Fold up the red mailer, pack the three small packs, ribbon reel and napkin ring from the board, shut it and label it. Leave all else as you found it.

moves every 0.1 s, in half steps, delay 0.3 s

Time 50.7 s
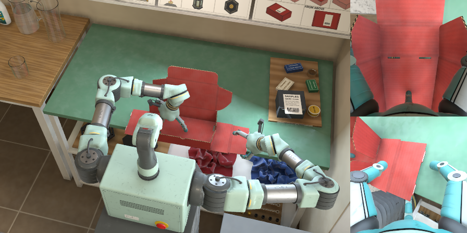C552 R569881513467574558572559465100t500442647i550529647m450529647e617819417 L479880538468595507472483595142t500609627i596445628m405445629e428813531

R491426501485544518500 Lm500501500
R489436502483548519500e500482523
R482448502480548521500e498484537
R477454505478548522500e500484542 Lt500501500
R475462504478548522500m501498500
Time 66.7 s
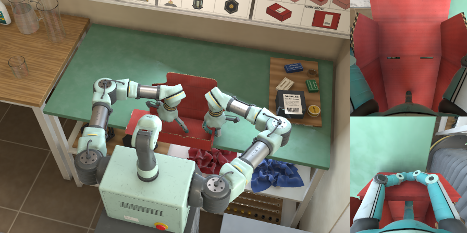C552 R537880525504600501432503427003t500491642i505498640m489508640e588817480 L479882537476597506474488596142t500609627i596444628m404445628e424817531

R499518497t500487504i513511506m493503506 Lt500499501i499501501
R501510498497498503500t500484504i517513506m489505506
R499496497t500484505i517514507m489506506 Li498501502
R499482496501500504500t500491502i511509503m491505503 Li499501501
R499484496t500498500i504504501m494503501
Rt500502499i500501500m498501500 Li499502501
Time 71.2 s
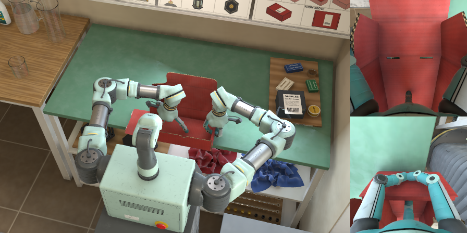C552 R537880524490599502432495427004t500491642i506499640m488507644e593820474 L479882538476597506474488596142t500609627i596444628m404445628e423817531

R505490498508500537500m533481470 Li498502502
R503490497509500535500 Lt500497502
R503490499507500528500 Lm502500502
Rt500521485
Rm535479467
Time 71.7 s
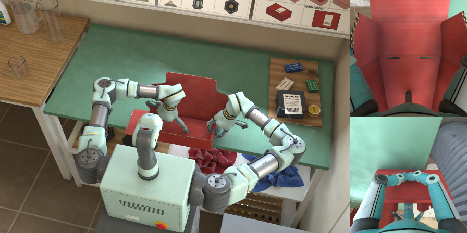C552 R538879524463593508436481426005t500491642i505500640m486509646e601828462 L479882538477597505474489596142t500608627i595445629m404445628e423817531

R498494499501498503500
Lm504501503
Lt500499501
Lm505501503
Li501500499m505501503
R496496499498500493500 Lt500499501m504501503
R494502500495500479500
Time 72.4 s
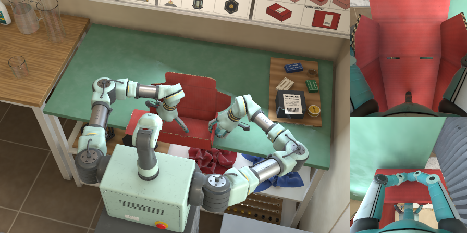C552 R538879524458590510437479425005t500492642i505500640m485509647e602830460 L479882538477597505474489596142t500608627i595445629m404444628e422817531

R492506499492498468500 Lt500499501i501499499
R491510501491498465500m535480468 Lt500499501
R491512501492500463500
R492516499490500463500 Lt500499501i501499499
R492524499490500463500
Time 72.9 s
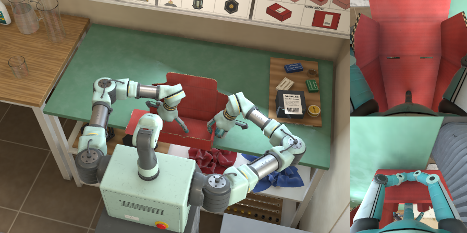C552 R538880524474596506434487426004t500492642i506500640m486508645e598825467 L479882538476597505474488596142t500609627i595445629m405445629e423817531

R494530500488500462500m532481471
R496530501492500470500i474489478m532481472
Rm531481474 Lt500499501
Li499501501
Rm531482475
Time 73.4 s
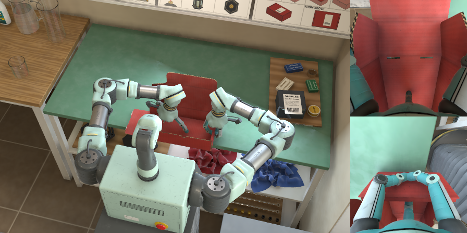C552 R537880525502600500432501427003t500492642i505499640m488507642e589818479 L479882537476597506474488596142t500609627i597444627m404445629e423817531

R499528497496498499500
hold
Lm504499502
hold
R499532497
R499536497
R499538497 Li499500501
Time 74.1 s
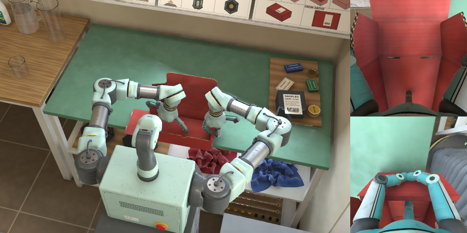C552 R537880525503600500432502427003t500492641i505499640m488508642e588817480 L479882537476597506474488596142t500609627i596445628m404445629e423817531

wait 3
R499530497496498499500t500519487i476490480m529482477
R499522497496498501500t500510494i486496491m520488488 Li498501502
R499516497497498501500t500493502i504506503m502498500
R499508497497498501500t500484505i516513507m491504505 Li498502502
R499502497499498502500t500482506m489505505 Lm503499502
R499492497499500502500t500484505i515513506m489506504 Li498502502
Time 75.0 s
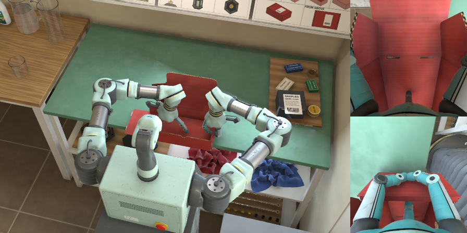C552 R537880525502600500432502427004t500491642i506500640m488508642e589817479 L479882537476597505474488596142t500609627i596444628m405445629e423817531

R501488496t500494501i507505502m492504502
Rt500500499i502502501 Li499501501
Rt500503499i500499500m499501500
R499498497m502500499 Lm504501503
Ri499499499m503499499 Li500501500
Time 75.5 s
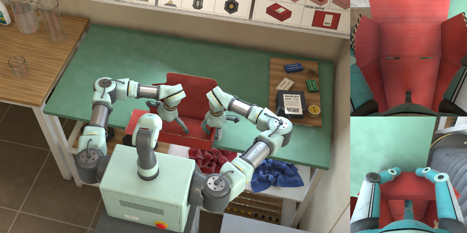C552 R537880525501600500432501426040t500473647i523513647m473515648e589817479 L479882538476597505474488596142t500609627i594445629m404444628e423817531

Rm504499499 Li501500500
Rm505498499 Lm504501503
Rm506498498 Li501500499
Rm506498498 Li499501501
Rm506498498
Rt500505500i496498500m502499499
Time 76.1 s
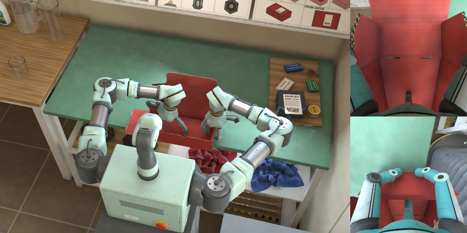C552 R537880524501600500432501427037t500475647i521512646m475514648e589817478 L479882538476597505474488596142t500609627i597444627m404444628e423817531

Lm504501503
Rt500501499i499499499m503498499
Rt500508496i489493494m515491494
Rt500519490i476486484m529484484
Rt500529482i466481472m538478470
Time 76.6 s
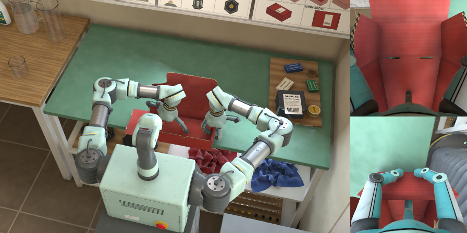C552 R537880524501600500432501427031t500479646i518511646m476514647e589817478 L479882538476597505474488596142t500609627i596445628m404445628e423817531

Rt500521487i475486480m529483477
Rt500514493i483494490m524486484
Rt500509496i488497495m519489489
Ri488497494
Rt500508496i490498495m517490490 Li499500501
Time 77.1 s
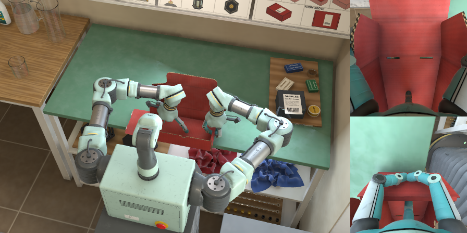C552 R537880524501600500432500427004t500490641i506500638m487507642e590817478 L479882538476597505474488596142t500609627i596445628m404445628e423817531

R498498499t500503499i496501499m511493494 Lt500499502m504502503
Rt500499501i500504502m506496498
Rt500497501i504505503m503498499
R498498499t500500499i499503501m507496497 Li498501502
Rt500508495i490497494m516491490 Lt500497502
Rt500514492i482493488m522487484 Li498502502
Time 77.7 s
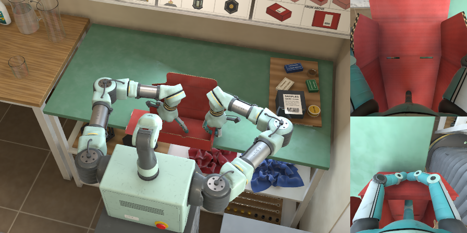C552 R537880524501600500432501427007t500489643i507501640m486508644e590817478 L479882538477597505474488596142t500611626i596444628m405445629e423817531

Rm522487484 Lt500496502m503501502
Rt500516491i481492486m525486482 Lt500497502i498502502
Rt500518489i478490483m528484479 Lt500497502
Rt500520487i476489480m531482475 Li499500501m503500502
Rt500521486i475488478m532481473
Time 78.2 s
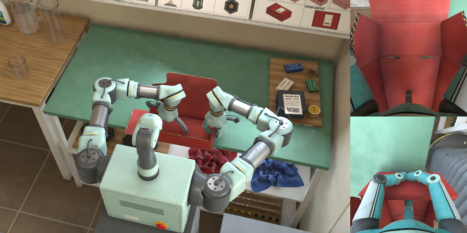C552 R537880524501600500432500427005t500490642i506501640m487507643e589817479 L479882538477597505474488596142t500609627i595445629m405445629e423817531

hold
Lt500499502i499500501
R498496499501500504500
R501496498503500516500
R503494499507498528500 Lt500498502
R503492497509498535500 Lt500497502
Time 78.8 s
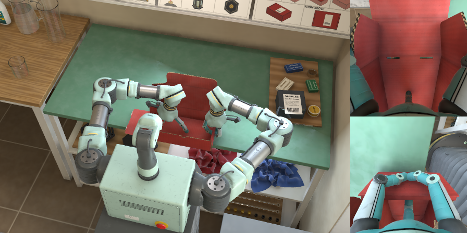C552 R537880524501600500432500427004t500491642i506500640m488507643e590817478 L479882538476597505474488596142t500609627i596444628m404445628e423817531

R505492498510498537500 Li498502502
R505490498508500537500m532481472
R505490498508500537500m533481471
R503490499508500537500m533480470
R503490499508500532500m534480469 Li499500501
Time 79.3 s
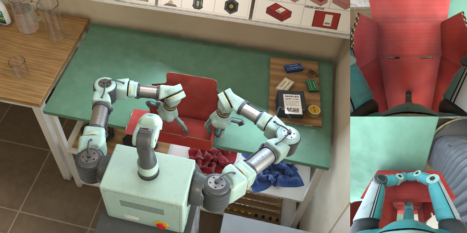C552 R538880524478597505434489426004t500491642i506500640m487508645e598825468 L479882538477597505474489596142t500609627i596445628m405445628e423817531

R501490498506500519500
hold
R498492499 Li499500501m503501503
R498492499501498503500
hold
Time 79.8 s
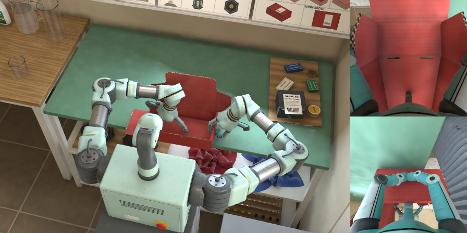C552 R538879524458590510437479426005t500491642i505500640m485509647e602830460 L479882538478597505474489596142t500609627i596445629m404444628e422817531

Lm504502504
hold
R496496499499500497500
R496502499496500486500 Li498502502
R494506500492498474500 Lm505503505
R492510499491498465500
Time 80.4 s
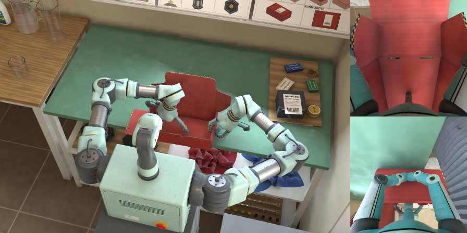C552 R538879524458590510437479425005t500492642i505500640m485509647e602830460 L479882538478597505474489596142t500609627i596444628m403444627e422817531

R491512501490500463500 Lm505503504
R492514499490500463500 Lm505502504
R492520499490500463500 L495512496498502506500
R494526500490500463500m533481471 Lm505501504
R494530500491500465500 Li501500500
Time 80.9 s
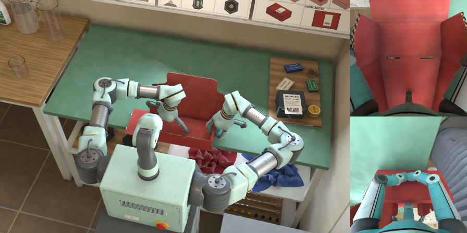C552 R538880524480598505433490426004t500492642i506500640m487508645e596823471 L479882537476597505475488596142t500609627i595446629m404445628e423817531

Rm532482473
R498528499495498490500m531482474 Lm506501504
Li498501501
hold
R499528497 Li497501502m506500504
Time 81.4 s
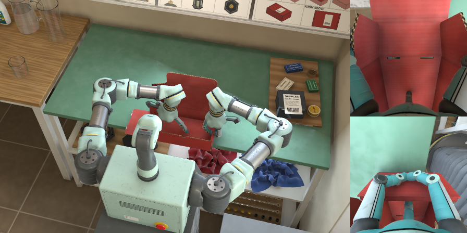C552 R537880524503600500432502427003t500491642i506499640m488507643e589817479 L479882537476597505475488596142t500609627i597444627m404446628e424817531

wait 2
R499532497 Li501499499
R499538497 Lm506500504
Li502499499
Li501499499m506499504
hold
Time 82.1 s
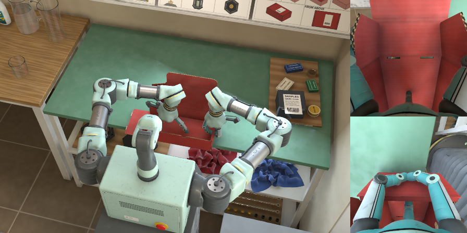C552 R537881525503600500432502427003t500492641i506499639m488507642e589818479 L479882537476597505474488596142t500609627i595445629m404445629e423817531

hold
R499530497t500517489i478491483m528483479 Lm506500504
R499522497496498499500t500505497i492499495m515491492
R499516497497498501500t500489504i509509505m497501502
R499508497t500484505i516513507m490505504 Lt500499502
R499500497497500501500t500482506i516513507m489506505 Li499501501m506500504
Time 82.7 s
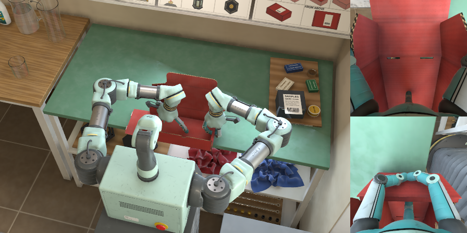C552 R537881525503600501432502427003t500492641i506499640m488508642e589817479 L479882537476597505474488596142t500609627i596444628m404445628e423817531

R499488497499500502500t500487504i513510505m489506504
R501486496t500496501i505504501 Lt500497502
Rt500501499i501501500 Lm506502504
Rt500503499
Rm502499499 Lt500497502
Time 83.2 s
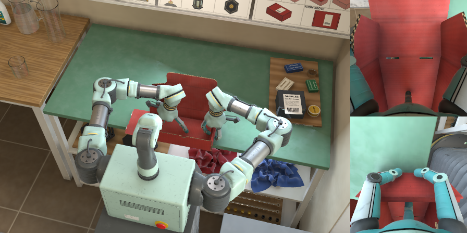C552 R537880525501600500432501426038t500472648i522513647m476514648e589817479 L479882538476597505474488596142t500611626i595445629m405444628e423817531

Rm503498499 Lm505501504
Rm504498499
Rm505497498
Rm506497498
Rt500503500i497498500m504498498 Lm505502504
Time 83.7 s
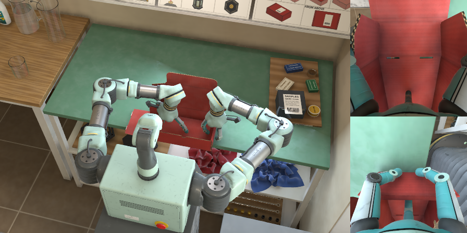C552 R537880524501600500432500426038t500475647i522513647m473515648e590817478 L479882538477597505474489596142t500609627i595445629m405444628e423817531

Rt500505500i496497500m502499499
Ri496497500 Lt500499502
Rt500505497i493496496m510495496 Li501500500
Rt500515492i480489488m524487488
Rt500524485i470483477m536480476
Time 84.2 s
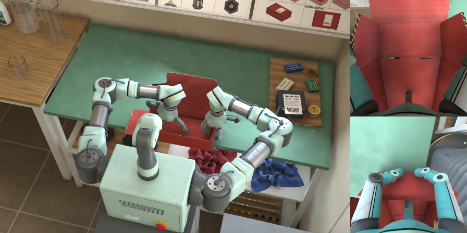C552 R537880524501600500432500426032t500479647i519511647m475514647e590817478 L479882538476597505475488596142t500609627i595445629m404445628e423817531

Rt500524485i471483476m534481474 Lt500497502i498502502
R498496499t500515492i481491487m525486483 Li497502503
Rt500509496i488496494m519489489 Li497502503m505502504
Ri489497495m517490490 Lt500497502i497502502
Rt500507496i491498495m516490491 Li497502502
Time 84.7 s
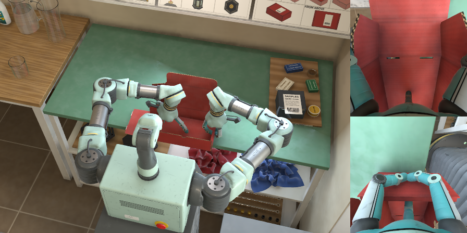C552 R538880524501600500432500426004t500491640i506500638m487508642e590817478 L479882538476597505475489596142t500609627i597444627m404445628e423817531

Rt500504498i494500498m512493494
Rt500500501i499503501m507496497
Rt500497502i503505503m503498499
R496498499t500496502i504505503m502499500 Li502498498
Rt500504498i495500498m510494495 Lt500499501i503498497
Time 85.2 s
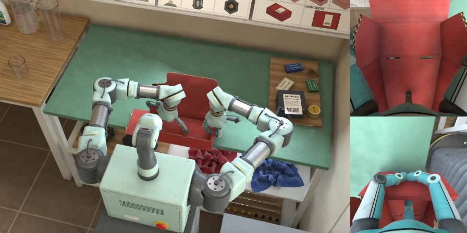C552 R537880524501600500432500426006t500489642i506501640m486508644e590817478 L479882537476597505475489596142t500608627i593447631m404445628e423817531

Rt500512493i485494490m520489487 Li503497497
Rt500515491i482492487m522488485 Li503498497
R498498499t500516491i481492487m523487484 Li503498497
Rt500518489i479491485m526485481
Rt500521487i477490481m529483477 Li502498498m505501504
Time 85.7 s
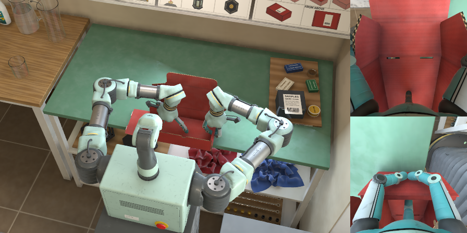C552 R537880524501600500432500426005t500489642i506501640m487507643e590817478 L479882538476597505475489596142t500609627i595445629m404445628e423817531

Rt500523484i474488477m532481473
Lt500499501
hold
Ri475489478 Li499501500
Li499501501
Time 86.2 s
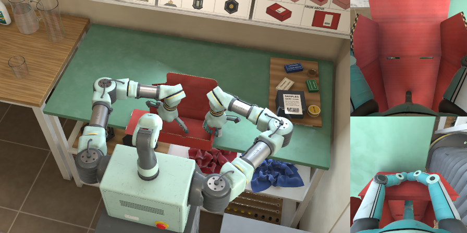C552 R537880524501600500432500427004t500491642i506500640m488507643e590817478 L479882538476597505475489596142t500609627i597443626m404445628e423817531

R498496499499500502500 Li499501501
R499496497502500511500 Li501500499
R501494498507500523500 Lm506502505
R503492497508498532500
R505492498509498535500 Lt500499501i501500499
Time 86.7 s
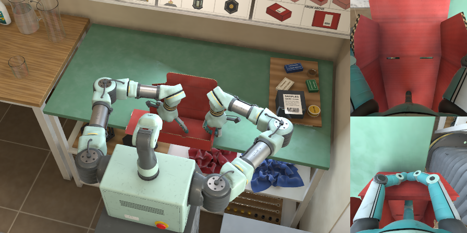C552 R537880524499600500432499427004t500491642i506499640m488507643e590818478 L479882538476597505475489596142t500609627i596444628m404444628e423817531

R505490498508500537500
R504490499510500537500m533481471
R504490499510500537500t500522485
R504490499509500535500 Li502499498
R503490499506500525500m534480469
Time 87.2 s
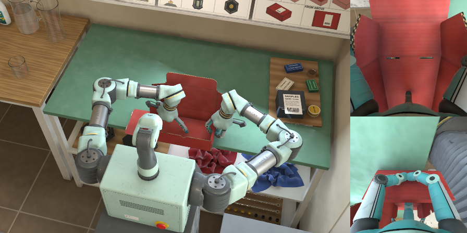C552 R538879524472596506434485426004t500491642i506499640m486508645e599826466 L479882538477597505475489596142t500609627i595446629m404444628e423817531

hold
Rm535479468 Lm506503505
Rm535479467
hold
hold
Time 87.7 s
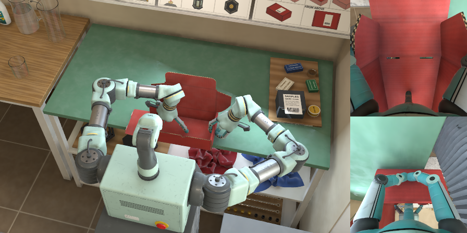C552 R538879524458590510437478426005t500492642i505500640m485509647e602830460 L479882538478597505475489596142t500609627i596445629m404445628e422817531

R496498499498498489500 Li501499498
R494504500494498475500 Lm506503505
R492508499491498465500 Li502498498
R492510499492500463500
R492512499492500463500m534480469
R492518499490500463500
R494524500488500462500m533481471 Li499500501
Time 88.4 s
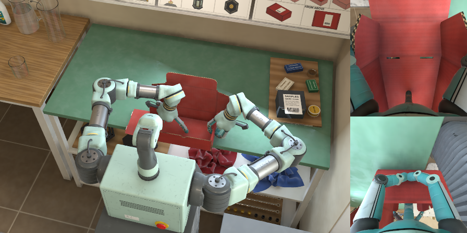C552 R538880524473596506434486426004t500492642i505500640m486508645e598825467 L479882537477597505475489596142t500609627i596445628m405445629e423817531

R494530500489500464500
R496530499492500474500m532481473 Li498501502m505501504
Li497502503
hold
Li497502503
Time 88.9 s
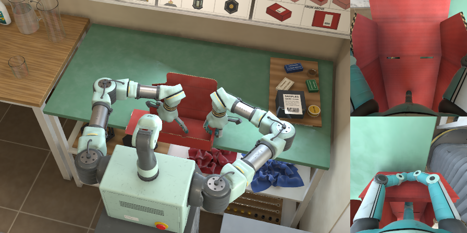C552 R537880524500600501432501427003t500492642i506499640m488507643e589818479 L479882537477597505475489596142t500609627i598443626m405446629e423817531

hold
Li498502502
Li498502502m506501505
hold
R499534497
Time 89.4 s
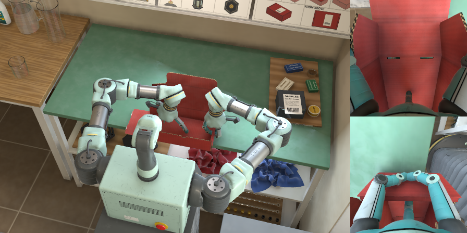C552 R537880524503600500432502427003t500492642i505499640m488507643e589818479 L479882537476597505475488596142t500609627i596444628m404445628e423817531

R499538497 Lm507501505
hold
hold
R499530497t500521486i475489480m530482476 Li501500500m507501505
R499522497496498501500t500513492i483494489m523486485
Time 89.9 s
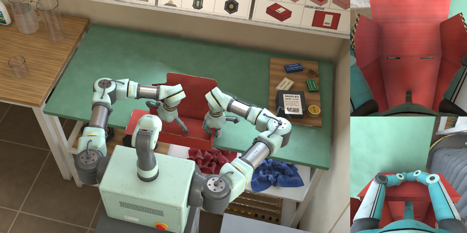C552 R537881524503600501431503427003t500492642i506499639m488508642e589818479 L479882537476597505475488596142t500609627i594446630m404445628e423817531

R499516497t500497500i501504501m505496498
R499510497497498501500t500485504i515512506m492504503 Li498500501
R501502498499498502500t500483505i516513507m490505504 Li497501502
R501494498t500483505i516513506m489506504
R501488496499500502500t500492502i508506503m491504503
Rt500499500i502502501m495502502
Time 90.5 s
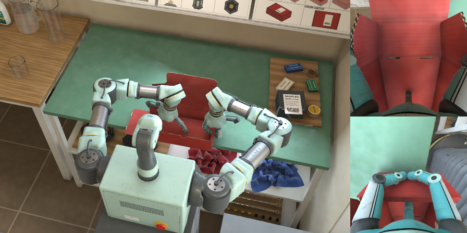C552 R537881525502600500432501426022t500480645i515507644m483510645e589818479 L479882538477597505475489596142t500609627i596445628m405444629e423817531

hold
Rt500502500
Rm502499500
Rt500501500m503499499 Li501499499
Rm504498499
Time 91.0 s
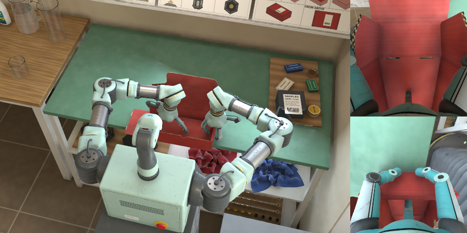C552 R537880524501600500432500426039t500474647i522513647m473515648e590817478 L479882538477597505475489596142t500609627i594445630m405444629e423817531

Rm505498499 Li502499499m505502505
Rm505498498 Li501500499
Rm506498498
R499500497 Lm506503505
Rm505498498
Rm505498498
